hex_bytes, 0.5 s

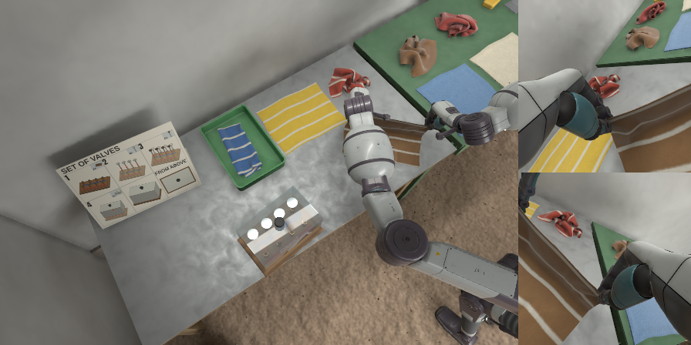R 585 1153 717, -2 99 15, -9 -15 98, 0, tips 20 52 154, 28 65 155, 6 61 154. L 313 1152 788, 3 99 10, -17 11 -98, 0, tips 21 -49 154, 32 -62 155, 6 -60 153. Base. Camera 1268, -6 91 42, 100 6 0

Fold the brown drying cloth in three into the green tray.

77593499A85F7E0895FFF8008008008008008008008008008146A999D7AB800834FFF800800800800800800800800800800800800
